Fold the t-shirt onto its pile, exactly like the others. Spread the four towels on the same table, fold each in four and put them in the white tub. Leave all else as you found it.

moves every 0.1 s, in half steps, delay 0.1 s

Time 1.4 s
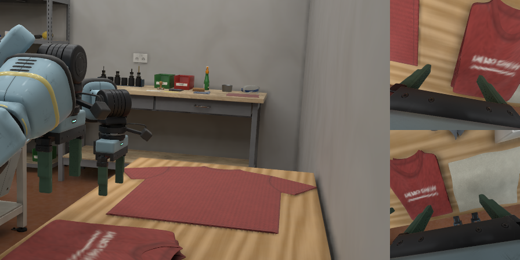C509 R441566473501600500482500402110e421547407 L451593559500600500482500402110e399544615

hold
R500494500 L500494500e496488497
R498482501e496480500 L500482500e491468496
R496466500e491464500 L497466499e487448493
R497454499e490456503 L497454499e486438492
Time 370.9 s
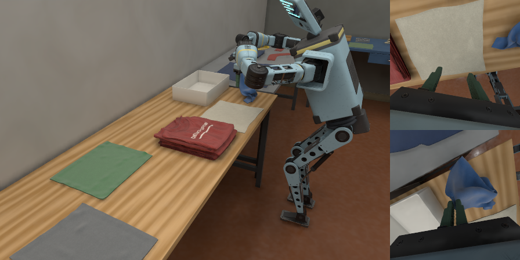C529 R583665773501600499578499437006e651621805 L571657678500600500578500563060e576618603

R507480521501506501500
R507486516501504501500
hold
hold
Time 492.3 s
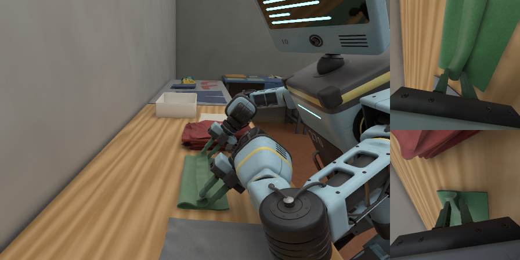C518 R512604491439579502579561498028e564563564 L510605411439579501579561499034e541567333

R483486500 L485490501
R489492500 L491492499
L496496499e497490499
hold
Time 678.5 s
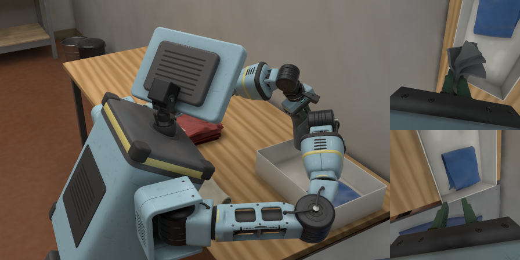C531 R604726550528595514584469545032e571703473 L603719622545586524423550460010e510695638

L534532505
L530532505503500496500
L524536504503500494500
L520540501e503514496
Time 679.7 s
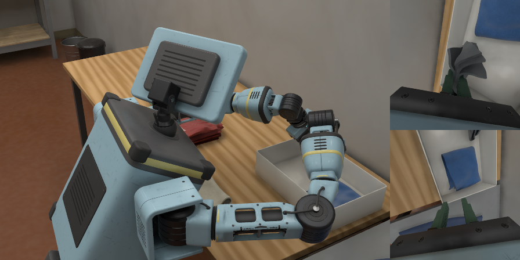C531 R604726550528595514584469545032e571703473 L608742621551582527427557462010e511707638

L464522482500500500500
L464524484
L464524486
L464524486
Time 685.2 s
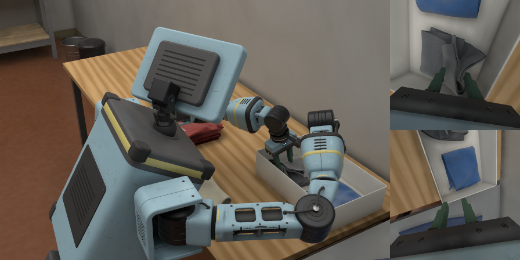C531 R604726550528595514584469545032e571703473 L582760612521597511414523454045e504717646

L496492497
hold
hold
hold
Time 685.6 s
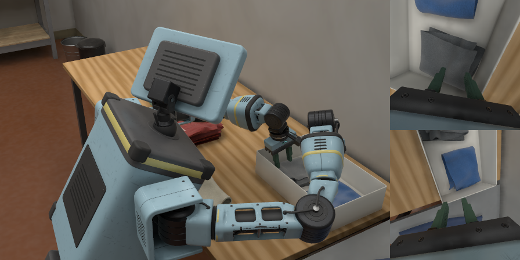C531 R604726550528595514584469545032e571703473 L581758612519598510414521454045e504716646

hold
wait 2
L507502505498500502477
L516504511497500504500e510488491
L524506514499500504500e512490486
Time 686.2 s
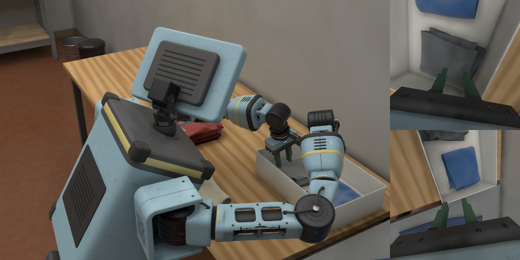C531 R604726550528595514584469545032e571703473 L582759613518598509414520453029e505716645

L526508516499502504500
L526514516497502506500
L524518514497500506500
L520524511
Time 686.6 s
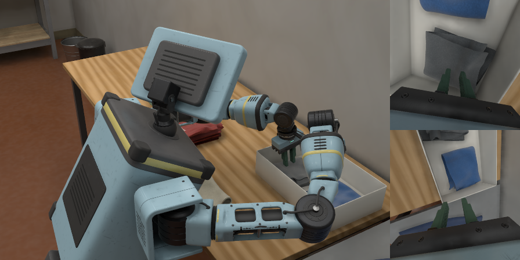C531 R604726550528595514584469545032e571703473 L587762616514599507413516454022e508715641

L517528509498500502500
L513530508
L509530506
L506526503500500500500
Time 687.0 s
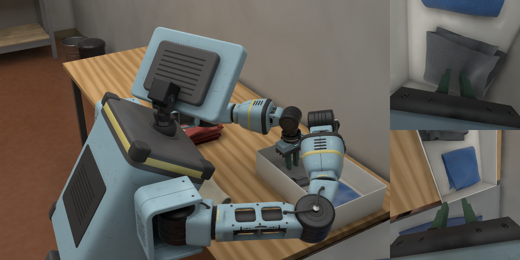C531 R604726550528595514584469545032e571703473 L591768618512599506412514454022e510717638

L504518501
L502510500
L500504500
hold
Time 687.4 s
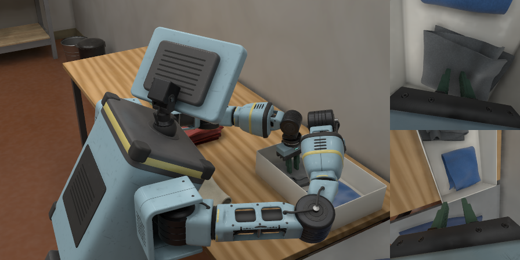C531 R604726550528595514584469545032e571703473 L591771618512599506412513454022e511719637

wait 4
L500502500
L504502503
L507502505500498500500
L513500506
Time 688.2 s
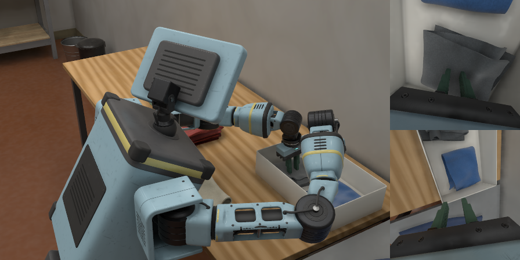C531 R604726550528595514584469545032e571703473 L591771618512599506412513454022e511719636

L517500509500498500500
L518500511
L520500513502498500500
L520500513502496500500
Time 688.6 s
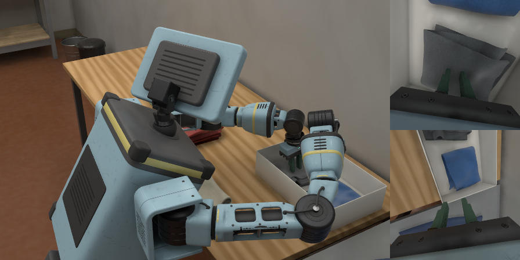C531 R604726550528595514584469545032e571703473 L595771620512599506413513452022e513718633

L518500511
L515498508500498498500
L511500506
hold
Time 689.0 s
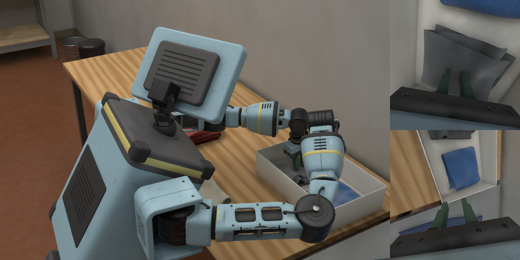C531 R604726550528595514584469545032e571703473 L599771622511599507414513451022e516716628

hold
hold
L500492500500500500530
L500482498500500502500
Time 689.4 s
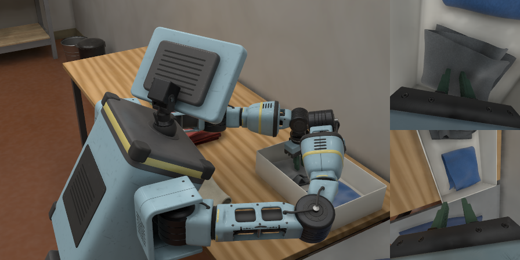C531 R604726550528595514584469545032e571703473 L599771623512599507414514451022e516716627

L499474496
L497470493500502502500
L497472491497502504500
L496476485
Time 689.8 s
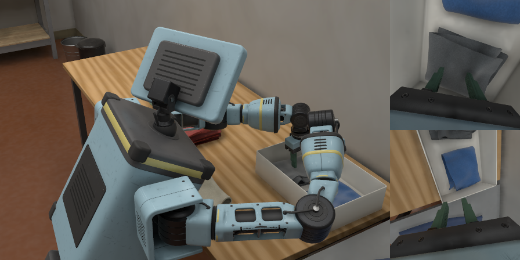C531 R604726550528595514584469545032e571703473 L599765622510599506414512451052e516714627

L495478479497502504500
L496482475497502506500
L497486467497500506500
L498488461497500506500
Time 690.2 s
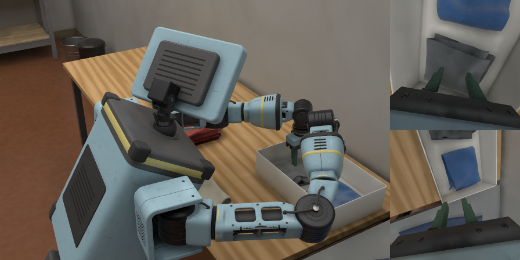C531 R604726550528595514584469545032e571703473 L598761617507600504413508452052e517711625

L498492465497502506500
L497498469497502506500
L498512473497500506500
L498526477497500506500
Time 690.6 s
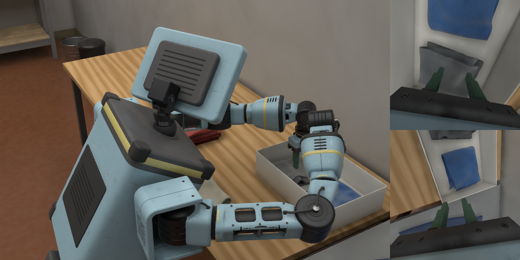C531 R604726550528595514584469545032e571703473 L597760609503600502412503452052e519710620

L498534488
L501534496500500502500
L500530500
L500528500
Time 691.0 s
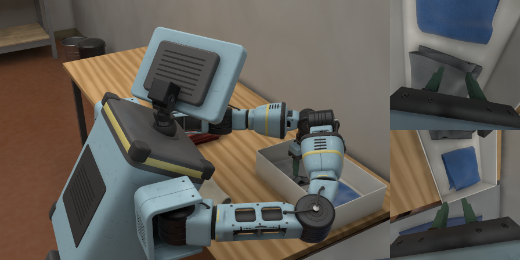C531 R604726550528595514584469545032e571703473 L597767607500600501412500452052e520713616

L500524500
L500516500
L500508500
hold
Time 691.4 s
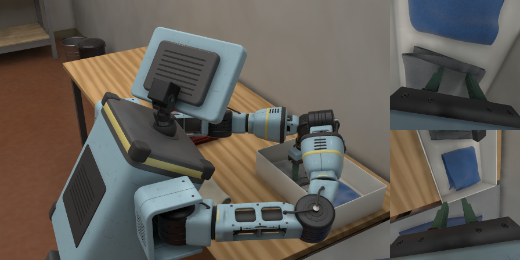C531 R604726550528595514584469545032e571703473 L597771607500600501412500452052e520715616

hold
R504502503500500502476 L500484500500500500533
R506506503 L500464500
R510510504499500504500 L498448502500502498500
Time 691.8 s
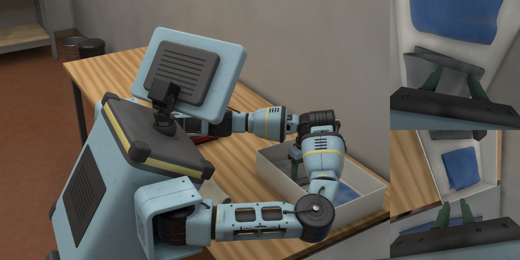C531 R605726551527595514584470545018e571703474 L597769607500600501412501452067e520715616

R511514506499500506500 L495438505
R513518508497500508500 L488432510501500496500e487466540
R517524509495500507500 L482428511503500492500e481470554
R516528511495500507500 L469428517503500492500e474480563
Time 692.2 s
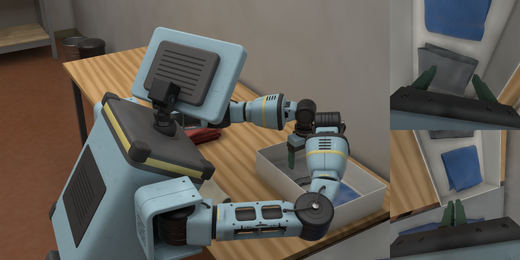C531 R608730552522597512586475545005e571704477 L595755608503600502412504453085e519709621

R516532511497500508500 L460428520503500492500e469482564
R516534511496500510500 L453434525503500494500e465480563
R516534511494500509500 L449442526503500494500
R513534510495500507500 L447456528503500494500
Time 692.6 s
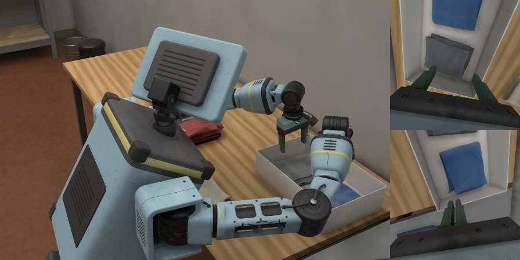C531 R611737554515598509587482546005e571706482 L586739613509599505412511453085e512704636

R511530508497500506500 L447464530505500493500e456484558
R509530506497500506500 L444472533505500495500e452478557
R507530505497500506500 L442478535503500496500e446484556
R505532507497500506500 L437482538503500494500e436480558
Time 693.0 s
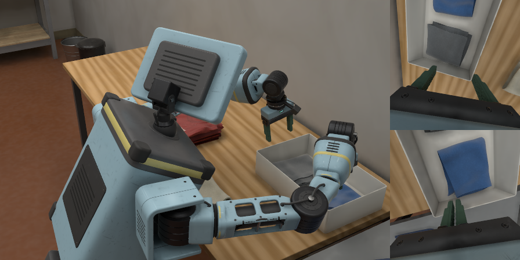C531 R614744556510599506588488547005e571708487 L574732620515599508413517454085e503701649

R507532507497500506500 L434482542503500494500e430480557
R505532507497500504500 L432484544501500496500e435490550
R504532503497500504500 L432490546503500496500e434502546
R504528503497500506500 L434490546503500494500e428502543
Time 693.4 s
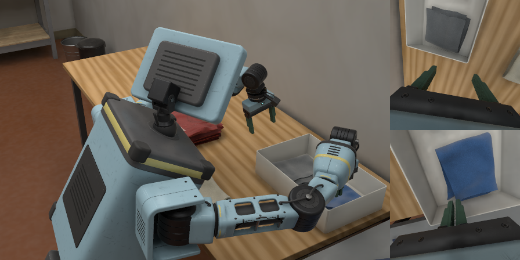C531 R615752557506600503588493547005e570710492 L560728630519598510414522454085e488698661

R501524504497500506500 L436492544503500494500
R498532500 L436500546
R500530500500500502500 L440500547
R502526500500500502500 L444500544
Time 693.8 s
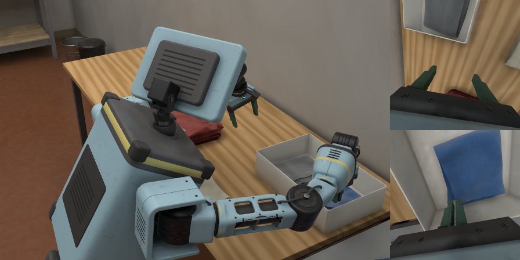C531 R615757558503600502588497547005e569712495 L546727640523597512415526455085e472699670

R500522500 L451502539500500500500
R500516500 L463500530
R500510500 L472500522
R500506500 L486500512
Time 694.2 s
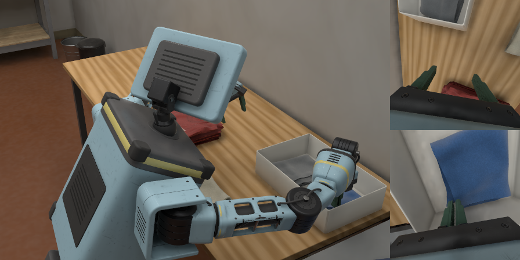C531 R615762558502600501588498547005e569715495 L536727648523597512415526455085e459700674

hold
hold
R500502500
R500504500
R500508502498500502500
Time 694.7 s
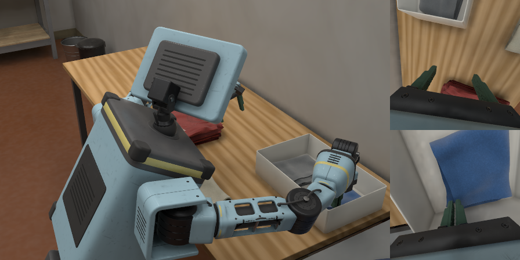C531 R615762558502600502588498547005e569715495 L535727649523597512415526455085e457700675

R500512502
R500512502
R500512500
R500510500
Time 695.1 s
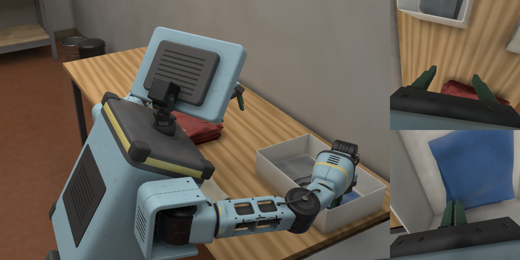C531 R615765558501600500588499547005e568716496 L535727649523597512415526455085e457700675

R500510500
R500510500
R500512498
R500512498
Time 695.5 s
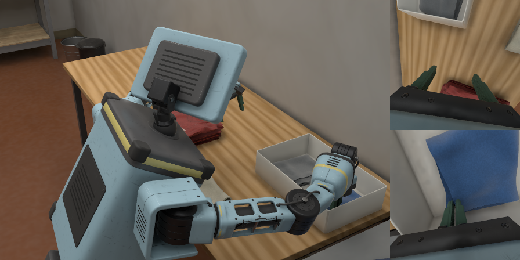C531 R615767558501600501588499547005e568717496 L535727649523597512415526455085e457700675

R502510498
R503510496
R501510496
hold
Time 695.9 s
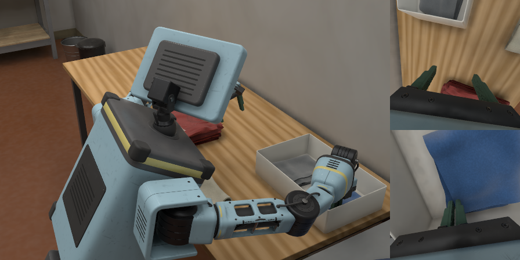C531 R616769558501600501588499547005e568718496 L535727649523597512415526455085e457700675

hold
hold
R502488500500500500540
R502470500500500498540
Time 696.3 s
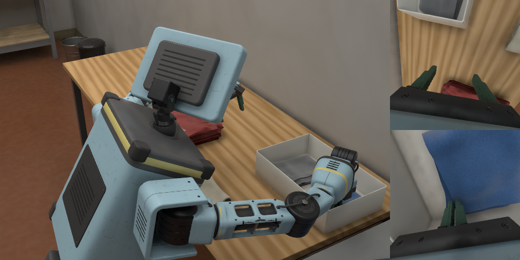C531 R616770557501600501588499547005e568719496 L535727649523597512415526455085e457700675

R500454500500500498540
R498444500502500498540
R496434501503500494540
R492432501503500492537e508466477
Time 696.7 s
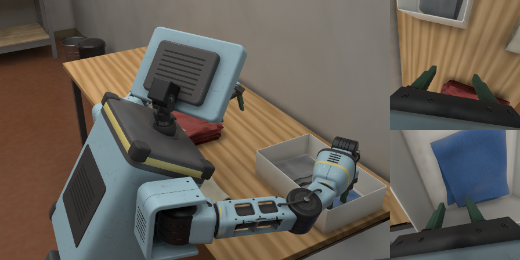C531 R615759557503600502588496547055e569715495 L535727649523597512415526455085e457700675

R488430500506500491500
R483432495506500491500
R477436490506500491500
R476440488506500491500
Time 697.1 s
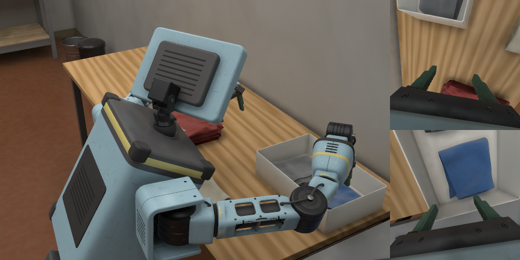C531 R612743557511599506588488547085e570708489 L535727649523597512415526455085e457701675

R473444481506500491500
R469446477506500491500
R468456474504500490500
R468464474503500492500e499478453
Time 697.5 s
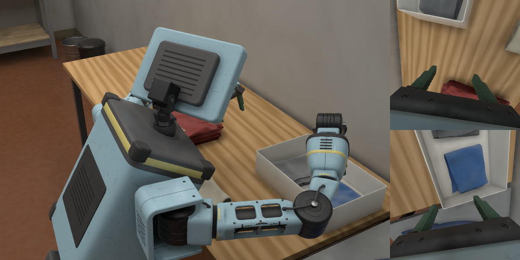C531 R606731552519598510586479546085e571705480 L535727649523597512415526455085e457701675

R473472477503500494500e499470459
R481480483503500496500e498480473
R489492490e499492484
hold
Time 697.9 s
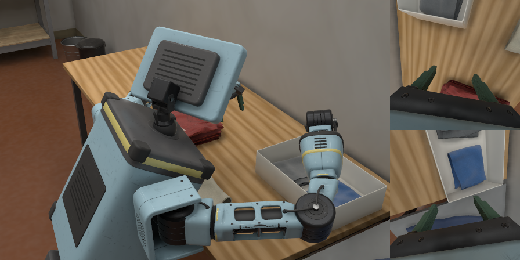C531 R600726548523596512585474545085e571700471 L535727649523597512415526455085e457700675

hold
hold
hold
B499501500
B497504501
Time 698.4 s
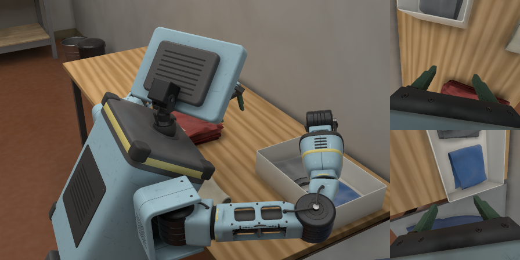C531 R600726548523597512585474546085e571700471 L535727649523597512415526455085e457701675

B495507501
R498498502 B493510501
B491513502
B489516502
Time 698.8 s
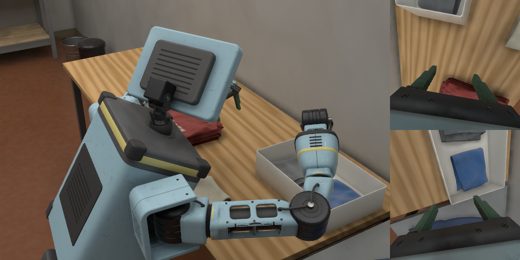C531 R596726550523597512585474546085e568700473 L531727651523597512415526455085e454701677

B488518503
B486520503
B484522503
B482525503
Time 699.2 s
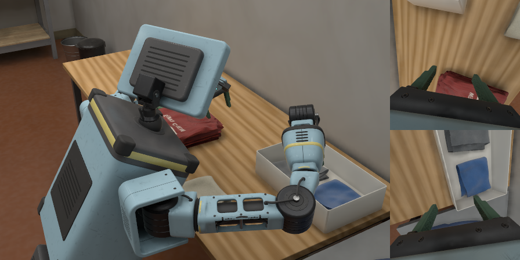C531 R588726557523597512585474547085e561700479 L521727658523597512415526454085e445701682

B481527504
B480529505
B478531505
B477533504
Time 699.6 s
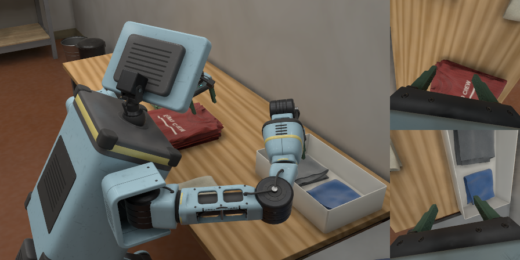C531 R575726567522597513584474548085e549700488 L507727667523597513416526453085e431701690

B476534505
B475535505
B474536505
B474537505
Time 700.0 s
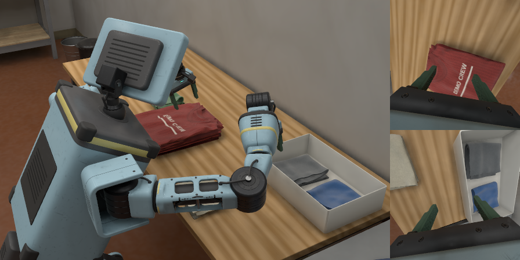C531 R558726579522597513583474549085e534700500 L489727678522597513416526451085e413701699

B473538506
B473538506
B473539506
B473539505
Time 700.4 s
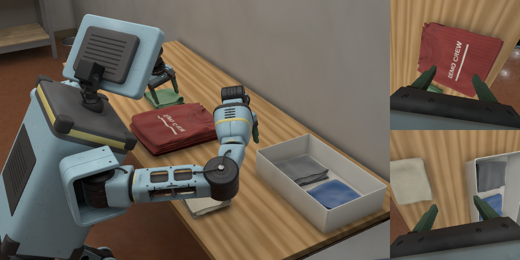C531 R539726592522597513582474550085e517700512 L469727690522597513417526450085e392701710

B473539505
B473538506
B473537506
B474537505
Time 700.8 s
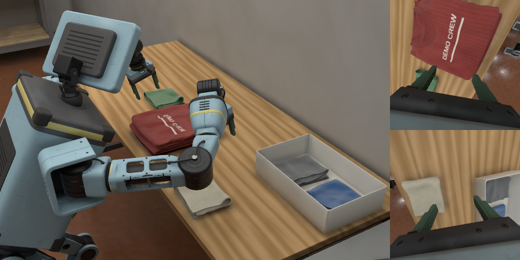C531 R521726605522597514582474552085e500700525 L448727702522597514418526448085e371701720

B474536505
B475535505
B476534505
B478532505
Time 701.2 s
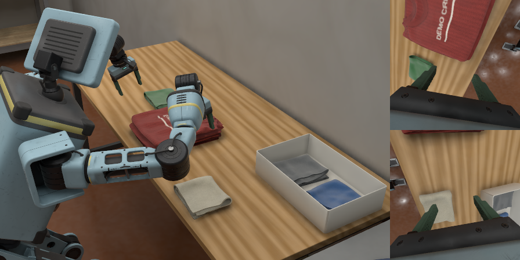C531 R503726617522597514581474553085e483700536 L429727712522597514419526447085e351701729

B479530504
B480528504
B481526504
B483524504
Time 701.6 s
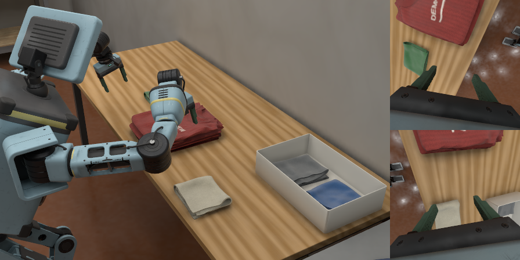C531 R488726626521597514580474554085e469700546 L413727720522597514420526446085e335701737

B485522503
B487520503
B488517502
B490514502
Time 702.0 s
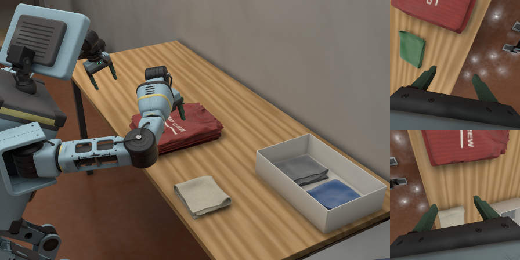C531 R477726633521597514579474555085e458700553 L401727726521597514420526445085e322701743

B492511502
B494509501
B496506501
hold
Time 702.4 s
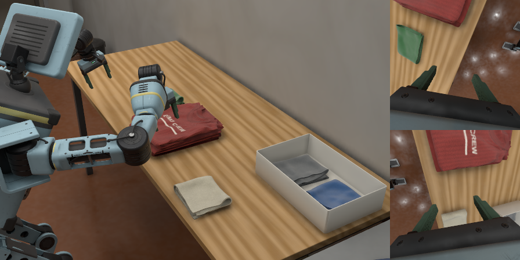C531 R472726636521597514579474555085e453700556 L395727729521597515421526445085e316701745

hold
hold
hold
hold
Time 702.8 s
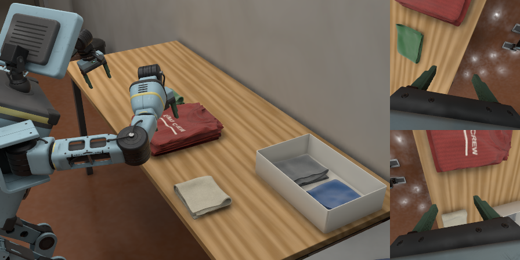C531 R472726636521597515579474555085e452700557 L395727729521597515421526445085e315701746

R503502494500506502485 L507502507502506500485
R508504485502512502500 L516504515506514499500
R514506478501518504500 L525508522508520499500
R517508472501522504500 L530508527510524500500
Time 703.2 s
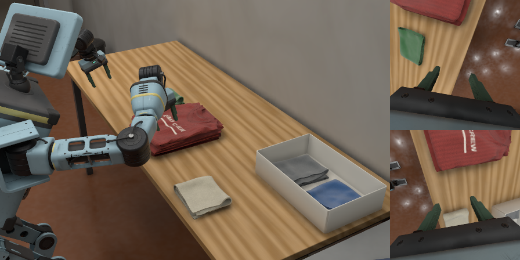C531 R473726634521597514583475550070e452701556 L397727731523596516417528452070e316701746

R519510471501526504500 L532510529512526498500
R519512469501528506500 L535512532512528498500
R519512469503528507500 L537512532512528498500
R519514469503528505500 L537514532512530498500
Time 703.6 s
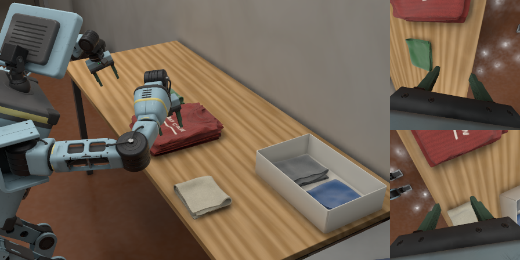C531 R477729628519598511592479532070e452702551 L405730738527594519409531472070e318702745

R520514467501528504500 L538514530512530498500
R520514467501528506500 L538514530514528498500
R522516467501528506500 L538514530514528498500
R522518467501528506500 L538516528512530498500
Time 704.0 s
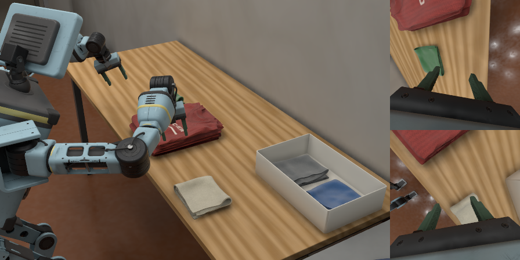C531 R482732620517598509598482511070e452704546 L413733745533592521406534497070e322704745

R520518467501528506500 L538518528512530498500e512502498
R520516467503528507500e498504477 L538518528512528498500e512500498
R522518467503528507500e498500477 L538516528512528498500
R524518467501528504500e497506481 L538518528514530498500
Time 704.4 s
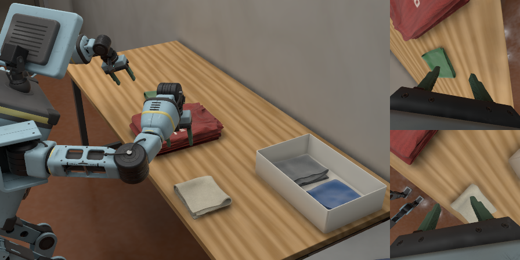C531 R486736613514599507599487489070e452706542 L422737751538590522408534521070e325705744

R521520469501528504500e497508481 L538520528516528499500
R522520467499530504500e497510483 L538520528518526499500
R522522465499532506500e498510488 L538522526520524501500
R524522467499532506500 L538520528520524501500
